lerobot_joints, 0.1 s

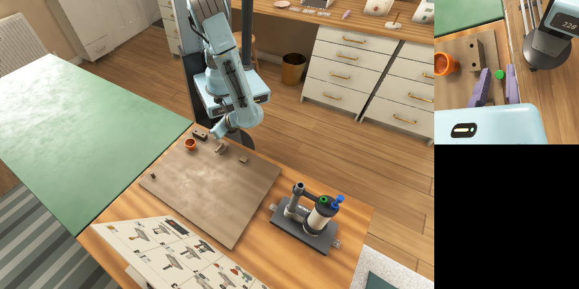R joints 23 39 24 123 -67 86 -27, 362 -122 49, -60 -44 -67, -59 81 0, 28. Torso joints 476. Camera 978 -270 701, -62 14 -77, 31 95 -8
{"j1.pos": 23.5, "j2.pos": 39.2, "j3.pos": 23.6, "j4.pos": 123.5, "j5.pos": -67.1, "j6.pos": 85.9, "j7.pos": -27.2, "grip.pos": 39, "t1.pos": 475.9}

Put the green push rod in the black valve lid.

{"j1.pos": 23.5, "j2.pos": 39.1, "j3.pos": 23.6, "j4.pos": 123.4, "j5.pos": -67.1, "j6.pos": 85.9, "j7.pos": -27.2, "grip.pos": 0, "t1.pos": 475.9}
